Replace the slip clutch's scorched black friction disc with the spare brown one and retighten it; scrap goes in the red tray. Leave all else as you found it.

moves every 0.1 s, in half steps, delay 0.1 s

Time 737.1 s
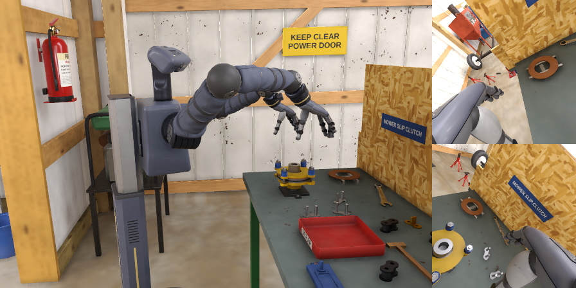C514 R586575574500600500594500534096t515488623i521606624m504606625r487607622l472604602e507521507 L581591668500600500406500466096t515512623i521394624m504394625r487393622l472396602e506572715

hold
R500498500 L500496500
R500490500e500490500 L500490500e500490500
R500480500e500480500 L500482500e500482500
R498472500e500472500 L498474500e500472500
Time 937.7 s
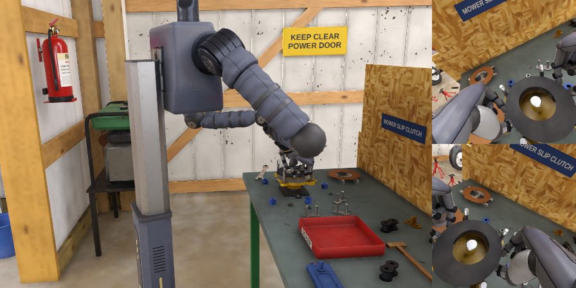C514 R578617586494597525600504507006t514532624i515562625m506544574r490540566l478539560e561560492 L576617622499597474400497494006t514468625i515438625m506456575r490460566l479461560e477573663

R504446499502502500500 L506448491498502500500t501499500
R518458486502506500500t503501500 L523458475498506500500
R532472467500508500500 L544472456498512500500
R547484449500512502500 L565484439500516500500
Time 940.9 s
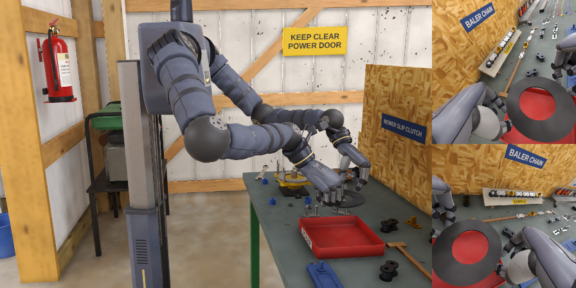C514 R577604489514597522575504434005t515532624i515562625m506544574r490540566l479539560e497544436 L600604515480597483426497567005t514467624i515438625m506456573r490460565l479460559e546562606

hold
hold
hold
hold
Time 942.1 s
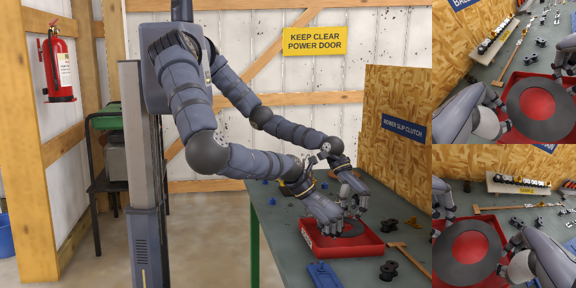C514 R578628489513597522575504434005t515532624i515561626m506544574r490540566l478539560e497553442 L601627516480596483426497567005t514467624i515438625m506456573r490460565l479460559e544564601

R503532505 L497534495e508490488
R501526506 L495528495e508490488
R503514505 L495514495e505494493
L497502495
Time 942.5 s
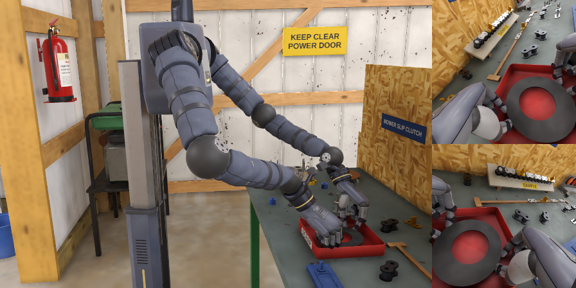C514 R578635489513597522575504434005t515532624i515561626m506544574r490540566l479539560e497556445 L601635516480596483426497567005t514467624i515438625m506456573r490460565l479460559e546561599

R503500505i500499499
hold
R503498504t504499499i500503499 L497498496m500500499l500500499
R497496496t504498500 L502494502t501500500i500501500l500501500
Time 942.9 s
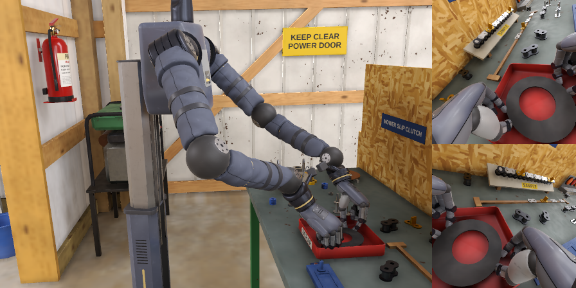C514 R578635489514597521575504434005t515532624i515561625m506544574r490540566l479539560e497556445 L601635516480597483426497567005t514467624i515438625m506456573r490460564l479460559e546561599

R492488491i500504500 L508488509t501502500i500499500m500500501r500500501e513492514
R492466491t503498500 L508466509t501504500i500497500r500500502l500500501e523484530
R495446495t499499500i500501501 L506446507l500500501
R498440498t497499500e501470477 L503440504
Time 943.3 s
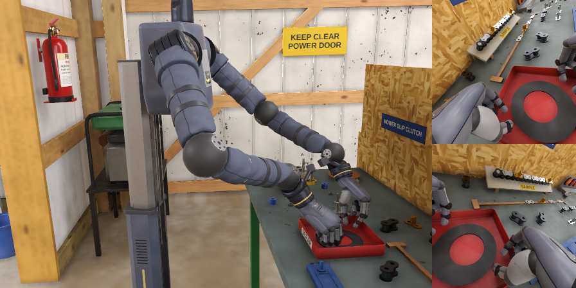C514 R577632488514597522575504434009t519530624i516565625m506544574r490540566l478539560e495554443 L603631517480596482426497567007t515469624i516438625m506456573r490460565l479461559e549559602

R500448500t496500500 L501450504
R500470498 L500470502
Rt499500500
hold
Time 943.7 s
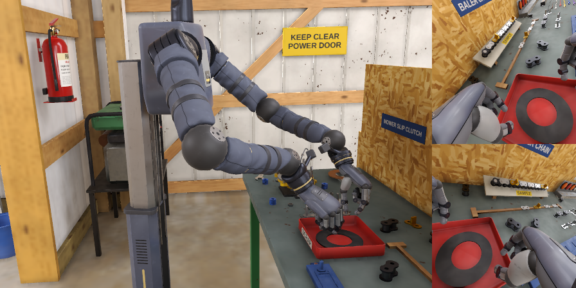C514 R576621487514597522575504434010t515529624i516565625m506544574r490540566l479539560e496549439 L603621517480596482426497567010t515471624i516436625m506456574r490460566l478461559e551558608

hold
R500476502t500501500i500499500l500500499 L500474500t501498500i500501500
R500448502m500500499r500500499 L500448500r500500499
R500428500m500500501r500501500 L500428500t500498500
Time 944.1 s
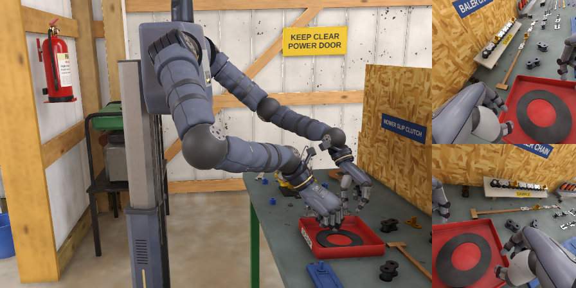C514 R576617487514597522575504434010t515530624i516565625m506544574r490540566l478539560e495549438 L603617517480596482426497567009t515470624i516436625m506456574r490460566l478461559e552557608

R503420504i500499500m500500499r500500499 L501422506500498500500
R519424521500496500500t500502500i500497500m500500501r500500501l501500500e526480497 L511424524500496500500t500499500i500502500r500500501
R536438544500492500500t500501500i500499500m500500499r500499500e548494513 L527436550500492500500i500501500r500499500
R551450561500490500500t500502500i500498500m500500501r500500501e561508530 L539448569500490502500t500499500m500500499r500500499l501500499
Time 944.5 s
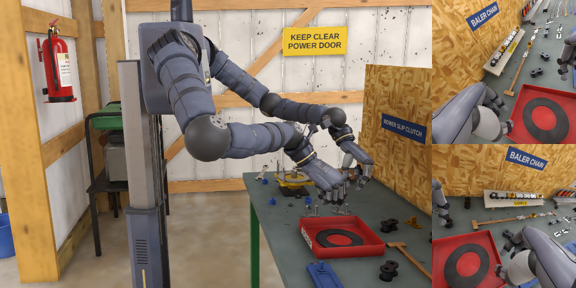C514 R579601490514596522577504436007t515531624i516563626m506543574r490540566l479539559e498544436 L605601521481597482425498566007t515469624i516438625m506456574r490460566l478461559e555553614

R560458571500488500500m500500499r500501500e570514543 L545460580500490502500i500501500m500501500r499500500l501500500
R563460575500488500500m500500501e573510548 L548462584500488500500t500499500r500500499
R560460573500486500500i500498500m500500499r500500499 L544462583500488500500m500500501r500500501
R558460572500486500500i499500500m500500501r500499500 L543460581500488500500e505474554
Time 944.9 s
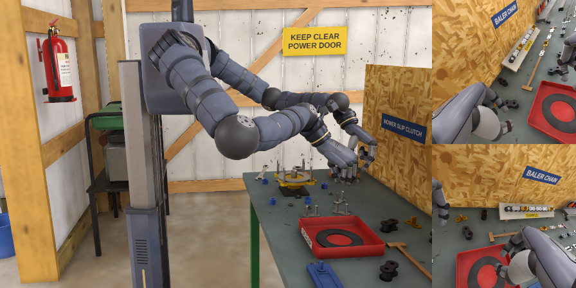C514 R590593504512597523581504442005t515532624i516562626m506543574r490541566l479539559e512546444 L613593536482596480420497559005t515468624i516438625m506457574r490460565l479461559e557549626

R558460572500488500500 L543460581500488500500e504472550
R560460573500488500500r500500501 L546460582500488500500e504474546
R562460573500488500500 L546462584500488502500
R562460573500488500500 L546462584500488502500
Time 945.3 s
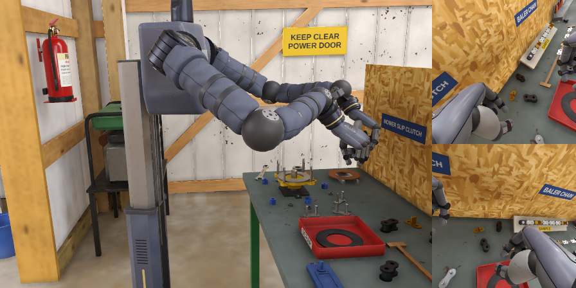C514 R605583521509597524587504451005t515532624i515562626m506543574r490540566l479539559e528545456 L624583556484596479414497551005t515467624i516439625m506456574r490460566l479461559e558544637

R560460573500488498500 L544462583500488500500
R558460572500488498500 L543460581500486500500
R558460572502488500500e551466567 L543460581500486500500
R560460571502488500500 L544460583500488500500
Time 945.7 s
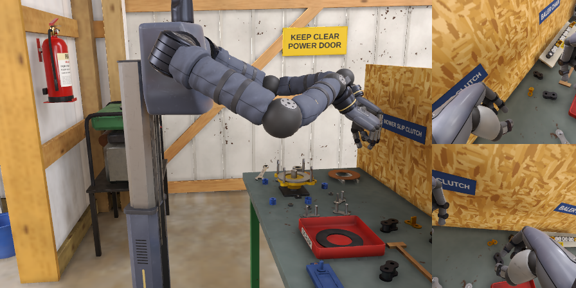C514 R618574538506597525591504460005t515532624i515562626m506543574r490540566l479539559e540541471 L635574574486596477409497542005t515467624i516439625m506456574r490460566l479461559e558539645

R560462571500488498500 L546462582500488500500
R560462571500488498500 L545462580502488500500
R557462568500488498500 L543464577502488500500
R544468556502490500500 L533470562500490500500
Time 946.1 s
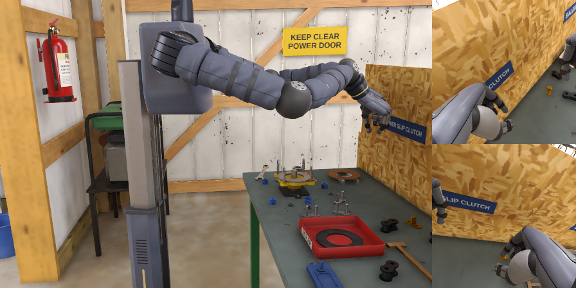C514 R632566553504597525595504469005t515532624i515562626m506543574r490540566l479539559e550533488 L645566592488596476406497533005t515467624i516439625m506456574r490460566l479461559e558533650

R531478541502494500500 L524478544500494500500
R516488519 L511488522
R505496503500500498500
L500498498
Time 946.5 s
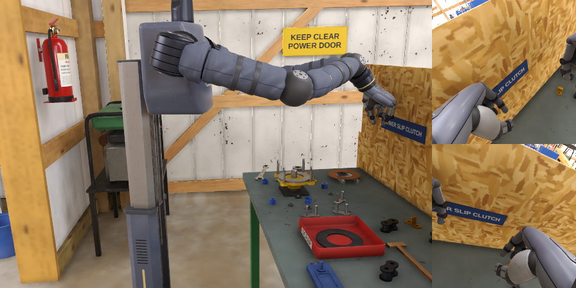C514 R637562561503597526596505473005t515532624i515562626m506543574r490540566l479539559e554527500 L649562600489596475405497530005t515467624i516439625m506456574r490460566l479461559e559529651

hold
hold
hold
B500500504
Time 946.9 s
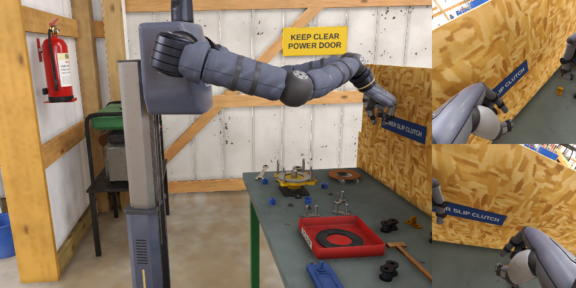C514 R638562560503597526596504472005t515532624i515562626m506543574r490540566l479539559e554527500 L649562600489596476405497530005t515467624i516439625m506456574r490460566l479461559e559529651

B502500516
B504500534
R501500506 L499500506500498500500 B505500550
L500502510 B505500561
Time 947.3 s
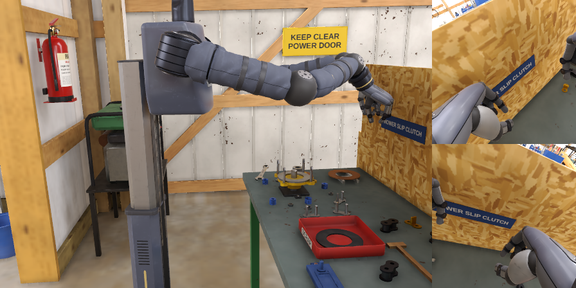C514 R638562568502596526597504477005t515532624i515562626m506543574r490540566l479539559e557527504 L648562608490596476403497525005t515467624i516439625m506456574r490460566l479461559e556529655

R498498511 B506500565
L497500505 B507500565
B506500559
B505500549
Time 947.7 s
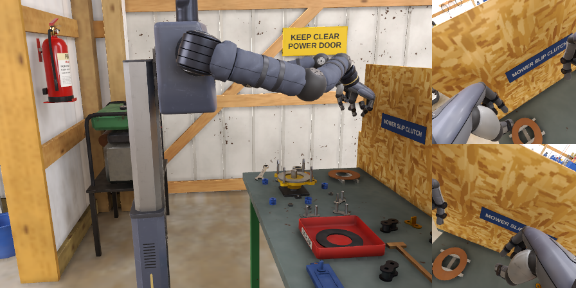C514 R636562603497597526600504496005t515532624i515562626m506543574r490540566l479539559e569527523 L638562644495596474400497505005t515467624i516439625m506456574r490460566l479461559e539529671

R501500494 L500498492 B503500534
R501500494 B502500517
R501500494 L503498493
hold
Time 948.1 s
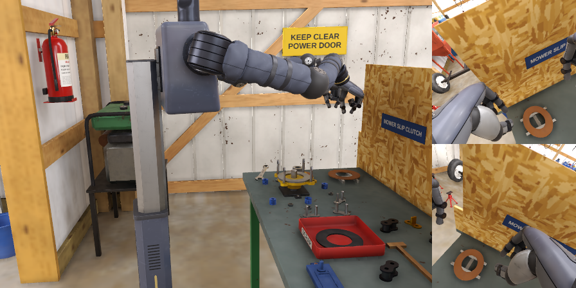C514 R632562621494597525600504507005t515532624i515562626m506543574r490540566l479539559e574527535 L629562662498596473400497494005t515467624i516439625m506456574r490460566l479461559e527529679

hold
hold
hold
L498500502
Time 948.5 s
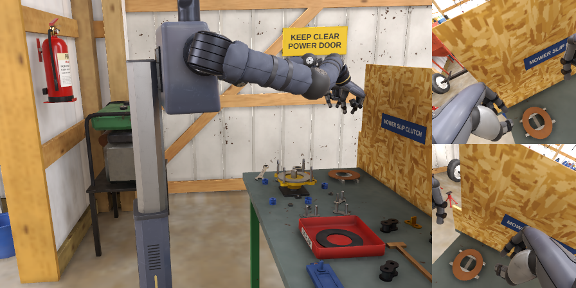C514 R633562620494597525600504507005t515532624i515562626m506543574r490540566l479539559e574527534 L630562661498596474400497495005t515467624i516439625m506456574r490460566l479461559e528529678

hold
hold
hold
R500504498 L500504498
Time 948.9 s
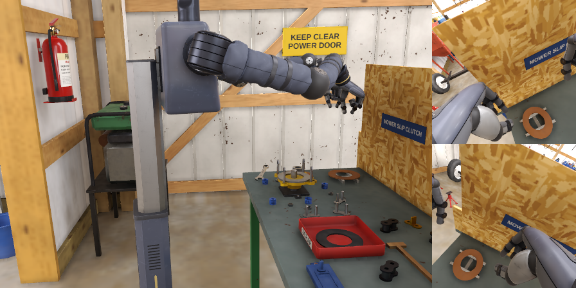C514 R633562620494597525600504507005t515532624i515562626m506543574r490540566l479539559e574527534 L630562661498596474400497495005t515467624i516439625m506456574r490460566l479461559e528529678

R500514500e500514500 L500514500e500514500
R500526500e500528500 L500526502e500528500
R500538502e500538500 L500538500e500538500
R500546500e498544500 L500546500e498544500
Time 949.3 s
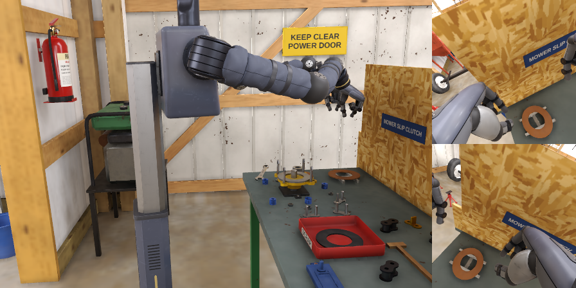C514 R632565620494597525600504507005t515532624i515562626m506543574r490540566l479539559e574530534 L630565661498596474400497495005t515467624i516439625m506456574r490460566l479461559e528532678

R500550500e498546500 L500550500e498546498
R500544500e500542500 L500544500e500542500
R500542500e500542500 L500542498e500542500
R500542498e500542500 L500542500e500542500
